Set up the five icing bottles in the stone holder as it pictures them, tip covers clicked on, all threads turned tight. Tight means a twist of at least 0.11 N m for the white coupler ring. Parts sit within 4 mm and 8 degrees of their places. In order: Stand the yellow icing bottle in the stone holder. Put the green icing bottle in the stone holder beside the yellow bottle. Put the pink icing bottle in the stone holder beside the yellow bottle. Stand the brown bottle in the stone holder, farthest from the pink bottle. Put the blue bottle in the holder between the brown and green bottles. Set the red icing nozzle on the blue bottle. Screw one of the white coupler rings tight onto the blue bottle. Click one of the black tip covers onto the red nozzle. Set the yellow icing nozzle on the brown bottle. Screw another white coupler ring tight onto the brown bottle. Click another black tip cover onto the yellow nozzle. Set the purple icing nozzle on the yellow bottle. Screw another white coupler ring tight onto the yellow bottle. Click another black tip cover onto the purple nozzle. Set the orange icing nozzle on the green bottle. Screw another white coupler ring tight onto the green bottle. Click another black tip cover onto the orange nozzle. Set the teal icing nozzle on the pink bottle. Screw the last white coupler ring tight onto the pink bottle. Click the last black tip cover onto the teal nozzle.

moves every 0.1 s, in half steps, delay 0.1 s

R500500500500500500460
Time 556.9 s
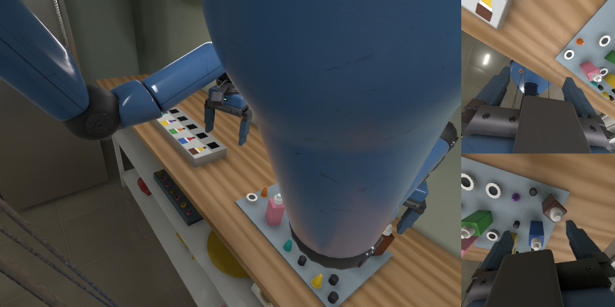C535 R600609347500600500588500453094e539555295 L507589393500600500588500453094e447554346

R507490490500500500460 L484500510501498498500
R522478475500498500460 L461502527504494497500
R537466458500496500500 L437502539505488496500
R551458445500496500500 L417504547505486496500
R556454439500496500474 L407504549505486496500
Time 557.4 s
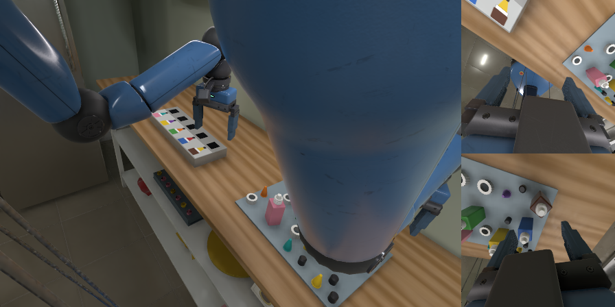C535 R607604340500600500589500455071e542555294 L497589400503600503591499459094e442556346

R557454437 L403506544504484497500
R551462445498498499500 L401506539503484499500
R539472459498496499500 L399506534503486499500
R524482476 L398506528504486502500
R507492490500500500500 L394506522504484502500
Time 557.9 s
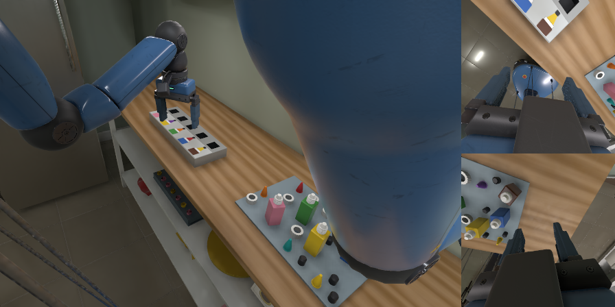C535 R620594326500600500590500457052e550552291 L470591411505600506596497472094e429560344

L393506515502484501500
L392506509502484501500
L393506503502484501500
L395506495501486503500
L394506488501486503500
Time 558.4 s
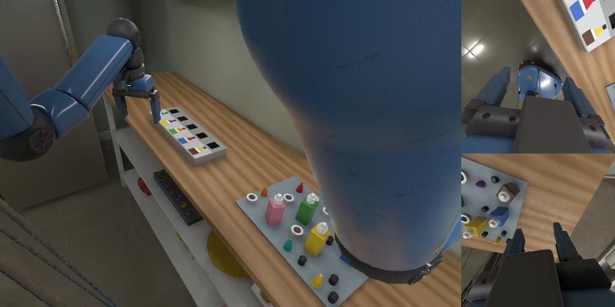C535 R620593326500600500590500457052e551552290 L440593414503600508599498486094e419563338

L395506482501484503500
L397506474501484503500
L398506467498484504500
L401506460498484504500
L405508453498486504500
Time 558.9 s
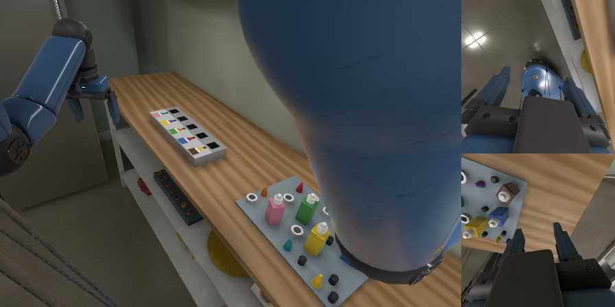C535 R620593326500600500590500457052e551552290 L411594407501600508600499501094e413565328

L407508445498486504500
L410508438496484503500
L418508433496484503500
L423508427496484503500
L437506429496486500500
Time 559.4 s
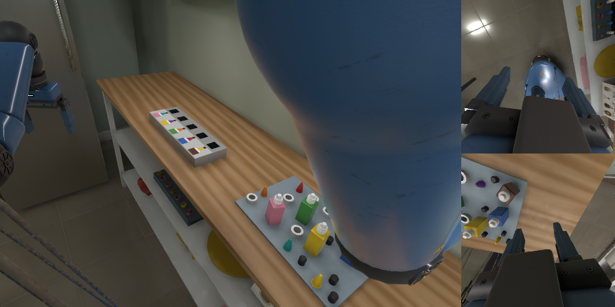C535 R620593326500600500590500457052e551552290 L387597390498600506599501516094e413565317

L455506443496490500500
L474504464497494501500
R502500501
L498500499
hold
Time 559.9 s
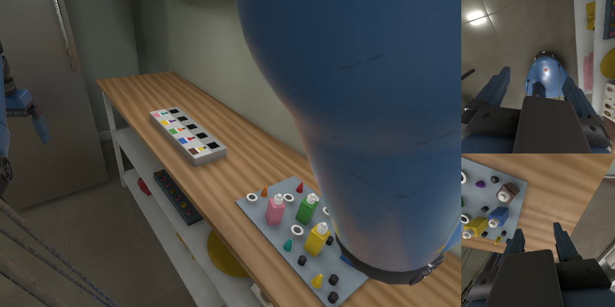C535 R620593326500600500590500457052e551551290 L378598379498600504597501523094e417565311

L500500500
R498504499 L500504500
R498518499e500518500 L500518500e500518500
R500536500e500536500 L501536498e500536500
R500546500e500544500 L501546498e501544498
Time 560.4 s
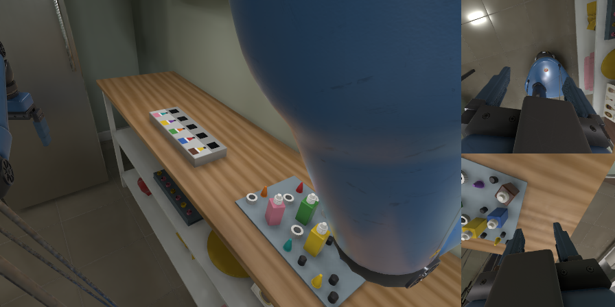C535 R620596326500600500590500457052e551553290 L378601379498600504597501522094e417566311

R502548501e498542499 L500548500e501542498
R500546500e498542499 L500546500e501540498
R500536500e500540500 L500536500e499540502
R500520500e502534501 L500520500e497536505
hold
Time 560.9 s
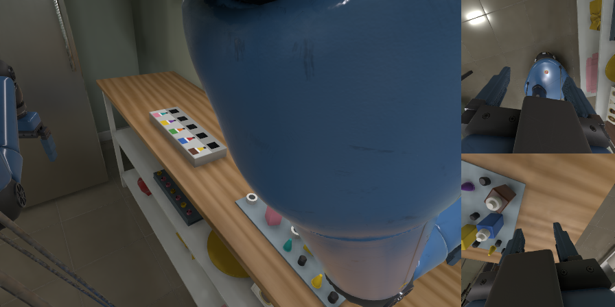C535 R620608326500600500590500457052e551565290 L378613379498600504597501522094e418578311

hold
hold
hold
hold
B501502499
B503507497
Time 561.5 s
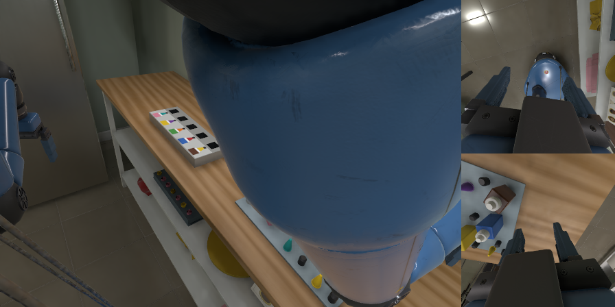C535 R620608326500600500590500457052e551567290 L378613379498600504597501522094e417580311

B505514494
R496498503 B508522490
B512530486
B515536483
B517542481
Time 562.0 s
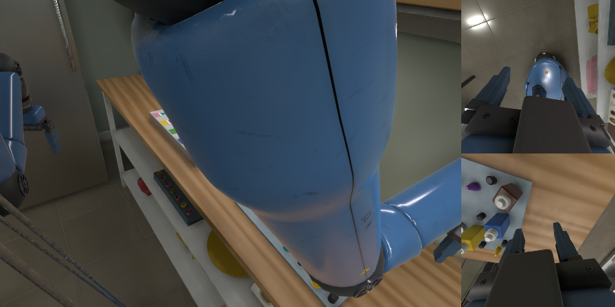C535 R614609328500600500589500454052e545567295 L375612391498600504598501519094e412580320

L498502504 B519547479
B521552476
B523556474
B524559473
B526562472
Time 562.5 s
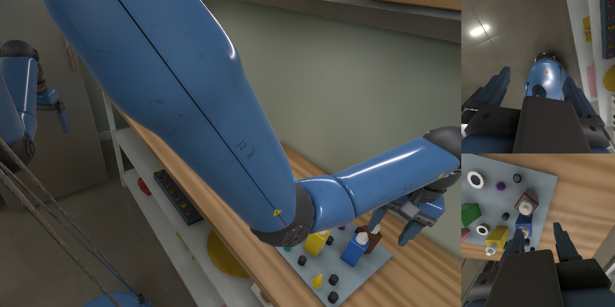C535 R599608338500600500584500446052e528567310 L366613421498600504600501510094e398580346

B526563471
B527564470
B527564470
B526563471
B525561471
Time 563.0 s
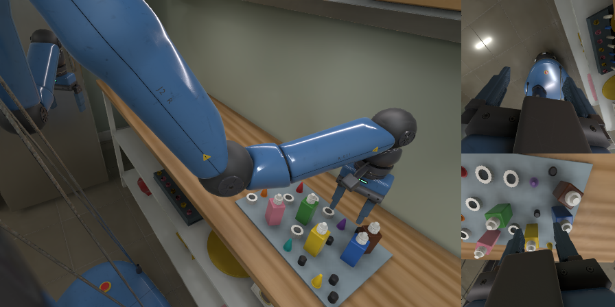C535 R582608351500600500578500437052e508567331 L360613461499600504600501499094e383580382

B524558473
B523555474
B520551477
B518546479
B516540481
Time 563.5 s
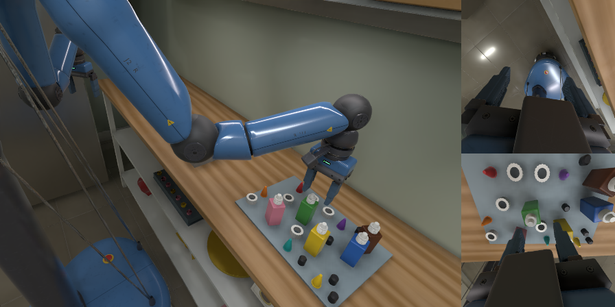C535 R568608364500600500571500429052e492567352 L358613495499600504599501489094e373580415

B514534484
B511528487
B508521490
B505513494
B502506498
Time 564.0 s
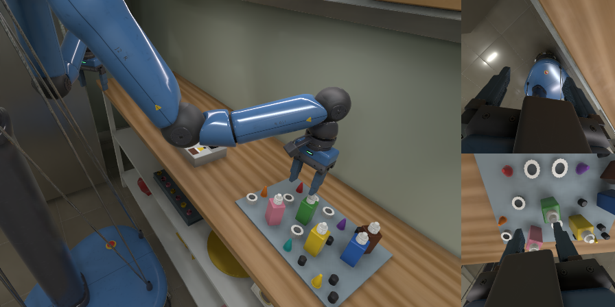C535 R561608371500600500567500426052e484567364 L358613513500600504599501483094e369580434

hold
hold
hold
hold
hold
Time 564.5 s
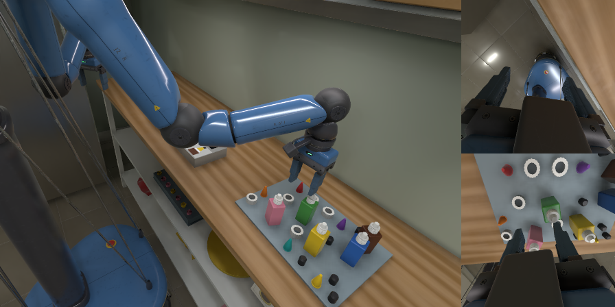C535 R561609371500600500567500426052e483567365 L359613513500600505599501483094e368580436

R505500482
R511500456500498500500
R519502433
R523502420500498500500
R525502416
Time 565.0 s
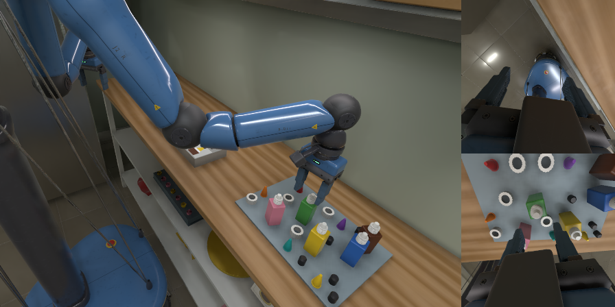C535 R564609361500600500568500426052e485566362 L358613514500600504599501483094e368580436

R522500422500498500500
R518500439498496499500
R513500457
R507500479
R502500492
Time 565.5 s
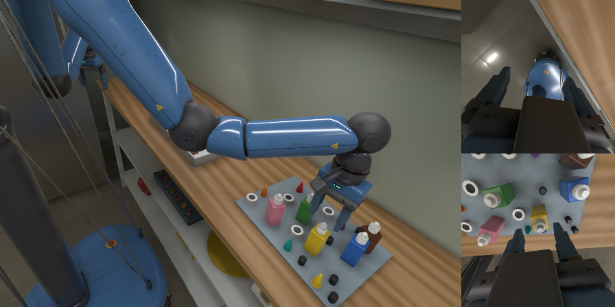C535 R569609344500600500569500428052e491561354 L358613513500600504599501483094e368580436

hold
hold
R498516499
R498536499502500501500
R498552499
R500556500
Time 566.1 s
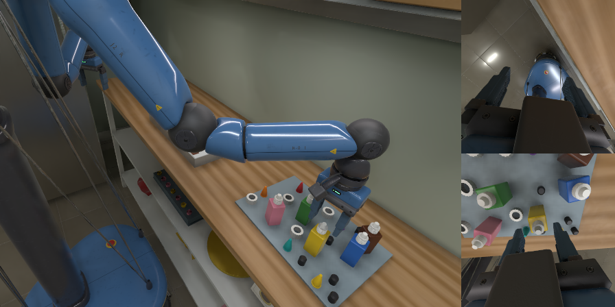C535 R569613343500600500569500428052e491561354 L358613513500600504599501483094e368580436

R500546500
R500530500
R500514500
hold
hold
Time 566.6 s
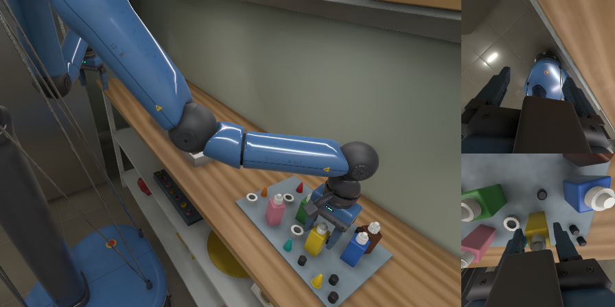C535 R569624343500600500569500428052e491562354 L358613513500600504599501483094e368580436

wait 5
R498498499500500500479
hold
R501500498
hold
hold
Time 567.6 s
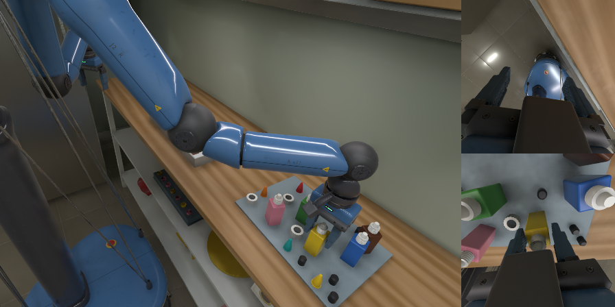C535 R569624343500600500569500428040e490562354 L358613513500600504599501483094e368580436

hold
R497484505499500497500
R492458512499502493495
R483432525499502488500
R470418541499500488500
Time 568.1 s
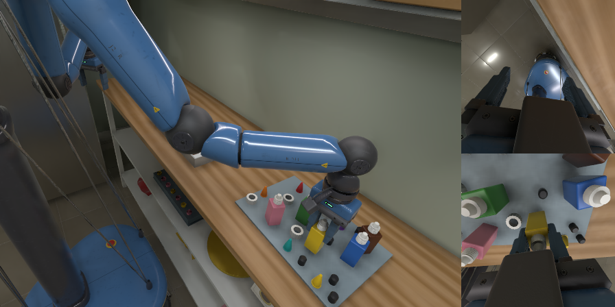C535 R569620344502600500569498428035e488563354 L359613513500600504599501483094e368580436

R461416554499500488500
R457422561500502487500
R454434568502502488500
R448448574504502488500
R444466579505502491500
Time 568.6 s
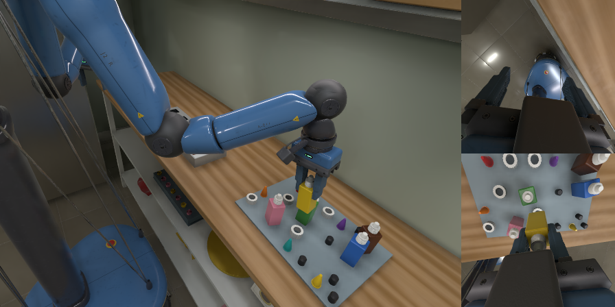C535 R558598359515599499567489427035e476571361 L358613513500600504599501483094e368580436

R440488586505500494500
R436502589506500497500
R436508589506500497500
R436510589507502499500
R436512589508502502500
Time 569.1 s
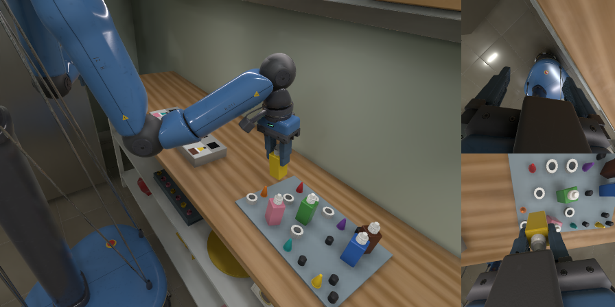C535 R542595382522598504566488426035e461577366 L358613513500600504599501483094e368580436

R434514588507500504500
R434514588506500505500
R434512588505500507500
R434512588505500507500
R434512590505502507500
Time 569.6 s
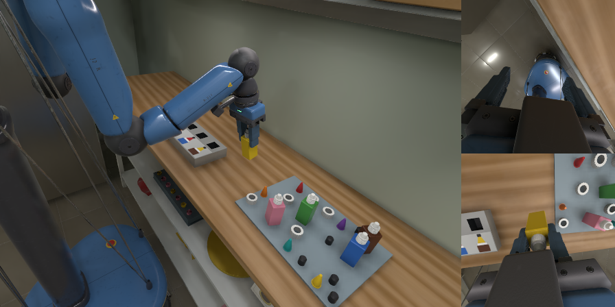C535 R524599406518598509565494425035e450579369 L358613513500600504599501483094e368580436

R434512590503502506500
R434514588503500508500
R435514586502500510500
R435512586500502509500
R434512588500502509500
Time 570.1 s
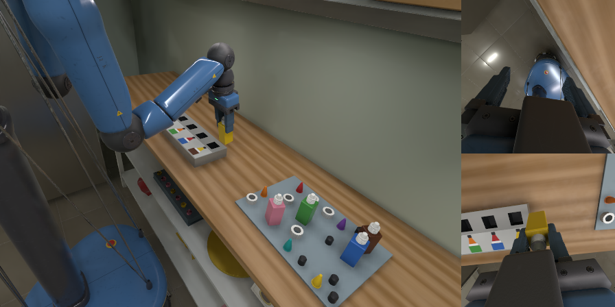C535 R505602430512599511565500424035e447579373 L358613513500600504599501483094e368580436

R433512587498500508500
R433512587496500507500
R433512587495502509500
R435512586494502508500
R435512586492502507500
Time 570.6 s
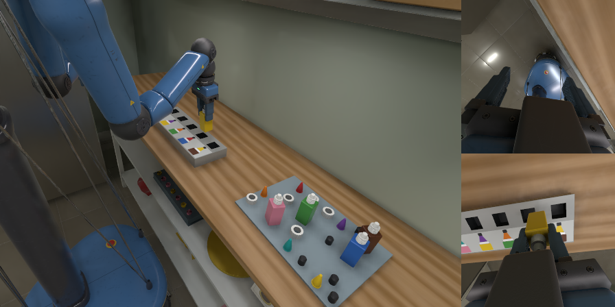C535 R487606453505600507564502423035e448577384 L358613513500600504599501483094e368580436

R435512586490502506500
R435512586493502505500
R434512588
R440512582
R449512568500500500500
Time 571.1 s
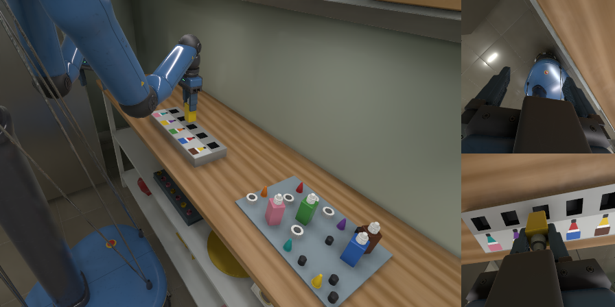C535 R469610477500600500562500422035e447570402 L358613513500600504599501483094e368580436

R464512549
R478510529
R491506513502502501500
hold
hold
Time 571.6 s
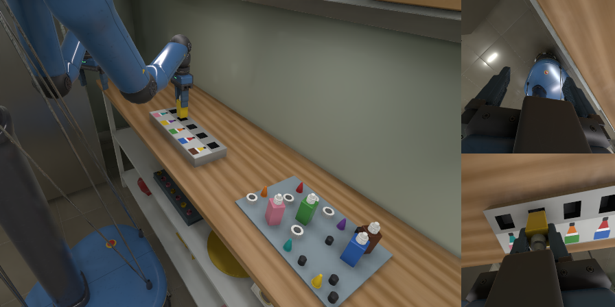C535 R460613488500600500562500421035e445565411 L358613514500600504599501483094e368580436

hold
hold
R500506500
R500512500501500498500
R501516498
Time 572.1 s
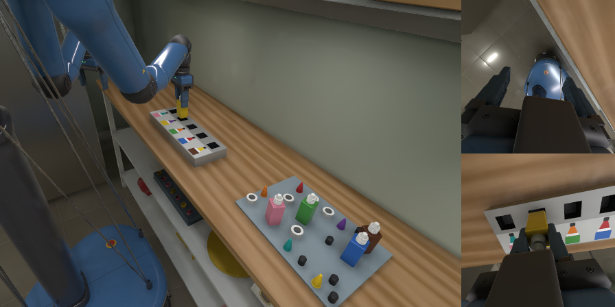C535 R460613489500600500562500421035e445565411 L358613513500600504599501483094e368580436

R499518497
R501526498
R500530500
R500528500
R498522499
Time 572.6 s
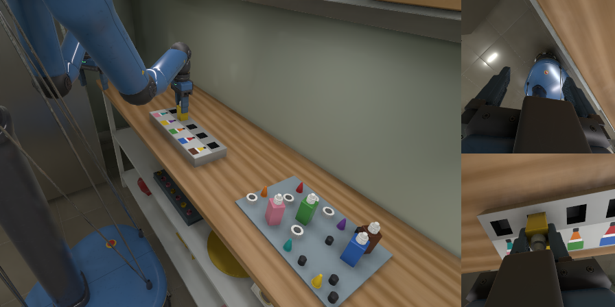C535 R460620488501600500562500421035e445566410 L358613513500600504599501483094e368580436

R500514500
R500506500
hold
hold
R500500500500500500517
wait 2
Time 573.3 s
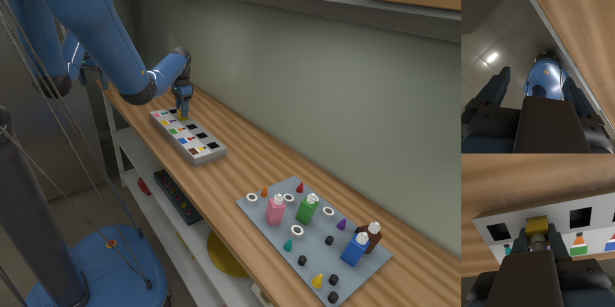C535 R460624488501600500562500421035e444566410 L358613513500600504599501483094e368580436

hold
hold
hold
R499484497
R499456497
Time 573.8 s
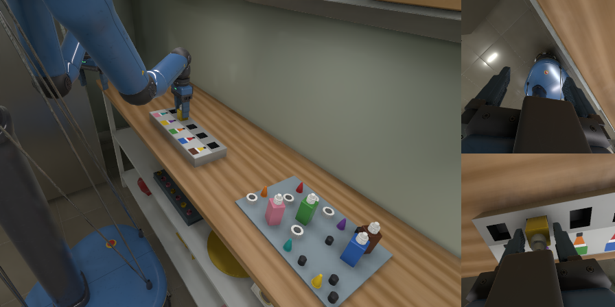C535 R460623488501600500562500421052e444566410 L358613513500600504599501483094e368580436

R503436495499500502500
R512430486
R531442466
R553468442500498500500
R568488425500496500500
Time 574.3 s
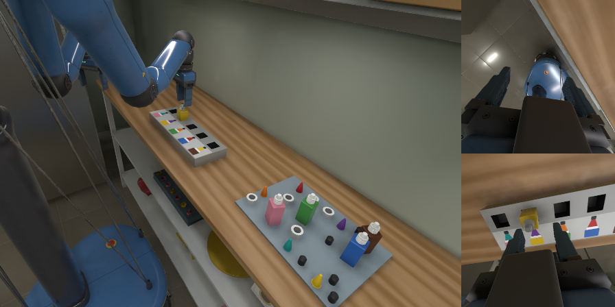C535 R465608483500600501562500421052e446567408 L358613514500600504599501483094e368580436

R571498419
R573500420503498499500
R572500422505498496500
R572500422505498496500
R572502422503498495500
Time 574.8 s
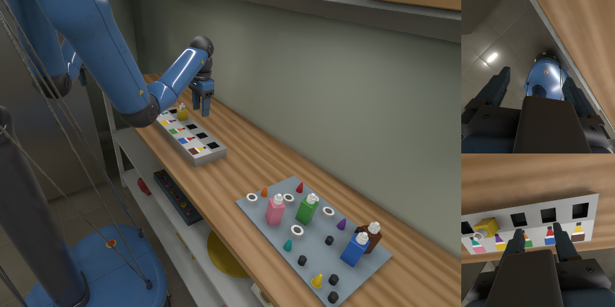C535 R485607461501600504564502423052e450574393 L358613513500600504599501483094e368580436

R572502422503498495500
R571502419
R571500419499498497500
R572500422497498496500
R572502422497498496500
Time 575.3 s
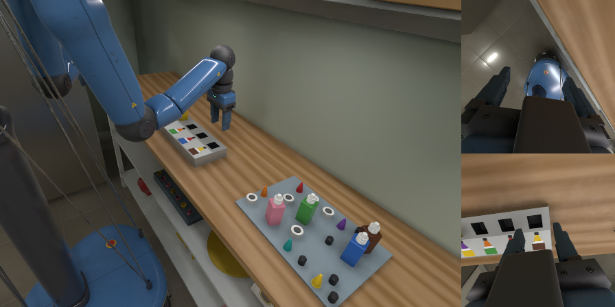C535 R505607439504600506565502424052e452577381 L358613513500600504599501483094e368580436

R571502419
R571500419496498498500
R570500421
R573500420496498500500
R573500420495498502500
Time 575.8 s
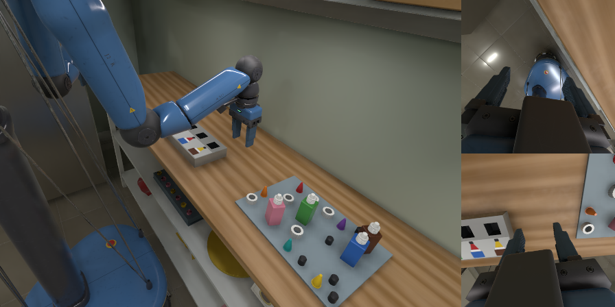C535 R524608417505600504567500426052e457577376 L358613513500600504599501483094e368580436

R570500421496498503500
R570500421496498503500
R571500419495498504500
R569500419495498504500
R570500421498498504500
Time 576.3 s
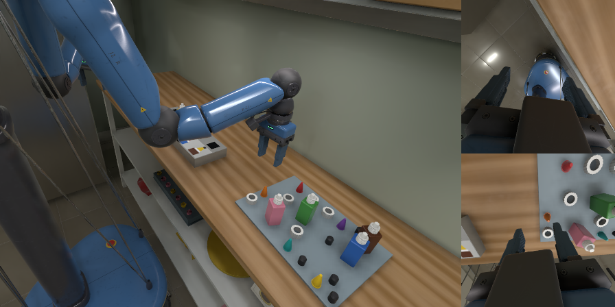C535 R544608395501600501569500427052e469573373 L358613513500600504599501483094e368580436

R570500421
R570500421498498499500
R570500421
R563502431
R548504446501498498500
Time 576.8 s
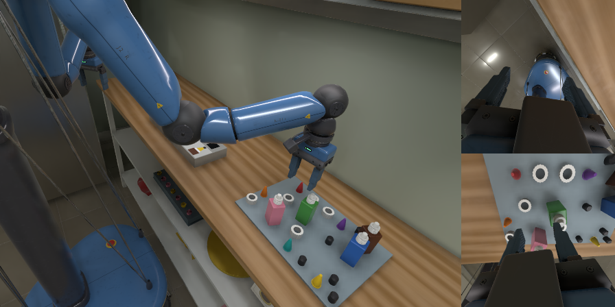C535 R563608373500600500570500428052e484566367 L358613513500600504599501483094e368580436

R531504466
R514502487
R501500498498500499500
hold
hold
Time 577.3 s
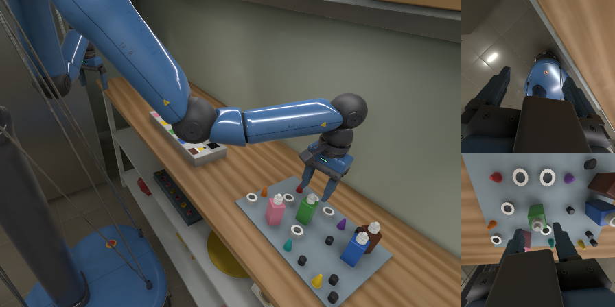C535 R569609367500600500570500429052e490562364 L358613513500600504599501483094e368580436

hold
R501518503
R501538503
R499552502
R499556502
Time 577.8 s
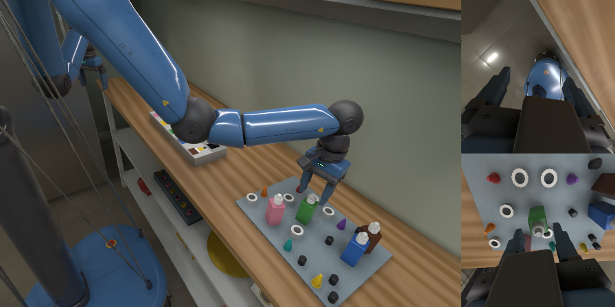C535 R569615367500600500570500429052e489563364 L358613513500600504599501483094e368580436

R499546502
R500530500
R500514500
hold
hold
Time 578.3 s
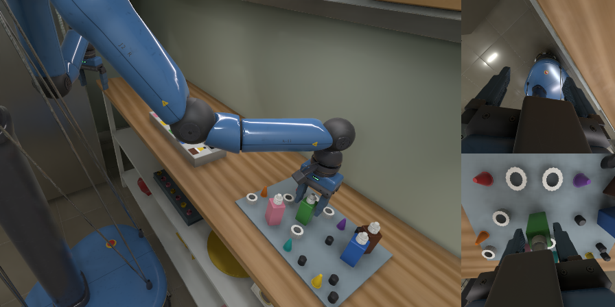C535 R569624368500600500570500429052e489563364 L358613513500600504599501483094e368580436

R500498500500500500480
hold
hold
hold
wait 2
R496496503500500500495
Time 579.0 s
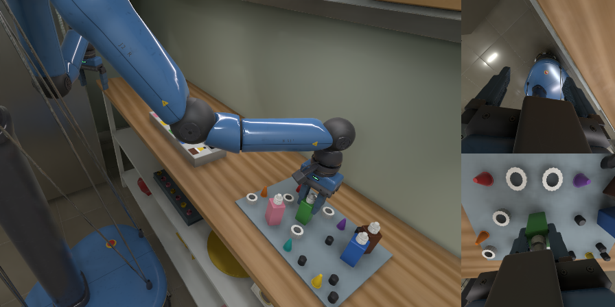C535 R569624368500600500570500429035e489563364 L358613513500600504599501483094e368580436

R485480515
R470464532500502500500
R453456552
R438458567500502500500
R432468575
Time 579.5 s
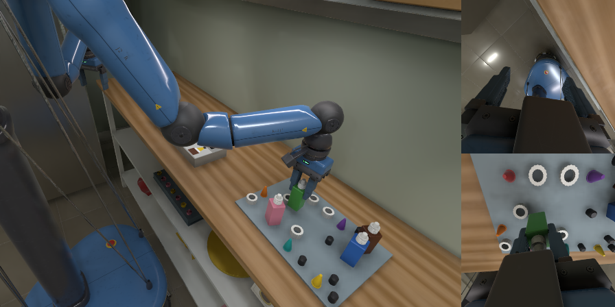C535 R561616376501600500570499428035e483567366 L358613513500600504599501483094e368580436

R431480577501502503500
R429490576501504503500
R428496578
R430498579500502500500
R428500578
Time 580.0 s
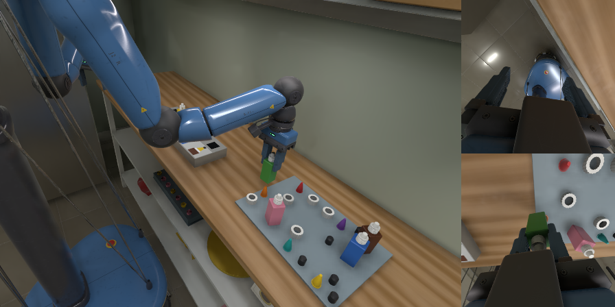C535 R542612397500600500568500427035e469573372 L358613513500600504599501483094e368580436

R427500580502502501500
R430500579
R430500579502502501500
R428500578499504502500
R428500578
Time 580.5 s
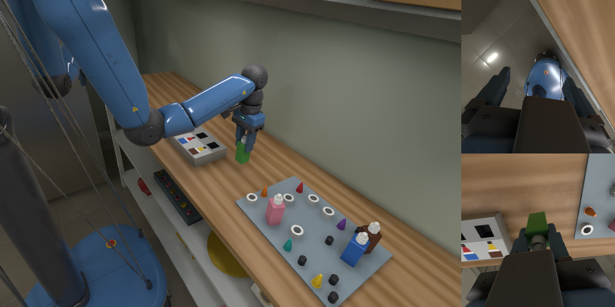C535 R522612419500600500566500425035e459576376 L358613513500600504599501483094e368580436

R430500579502502501500
R431500577
R431498577502502501500
R430498579
R430500579500502500500
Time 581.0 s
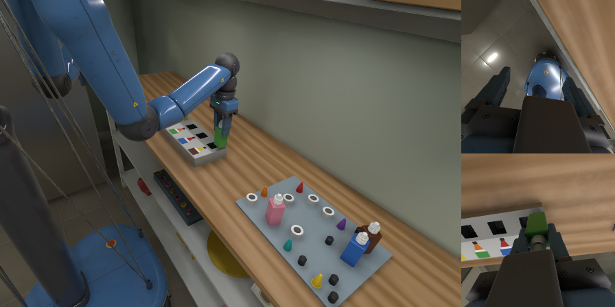C535 R502612441500600500565500424035e453577381 L358613513500600504599501483094e368580436

R430500579500504500500
R430498579
R430498579502502501500
R432500575502502501500
R441500566
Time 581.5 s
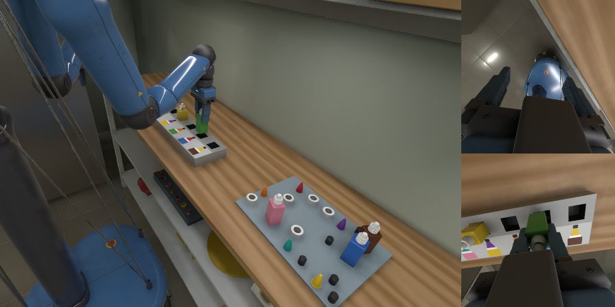C535 R483613462500600500563499422035e450574391 L358613513500600504599501483094e368580436

R453498552
R469498534502502501500
R484498519
R492498507
hold
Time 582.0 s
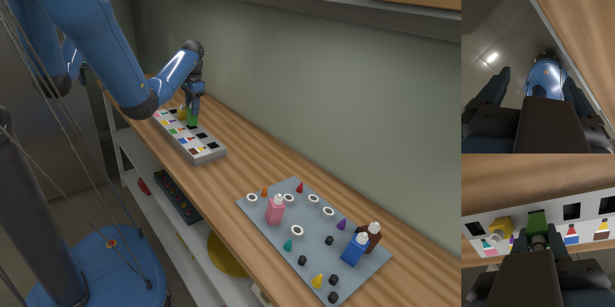C535 R473613473500600500562500421035e448572399 L358613513500600504599501483094e368580436

hold
hold
R500506500
R498512499501500498500
R498516499
R500520500
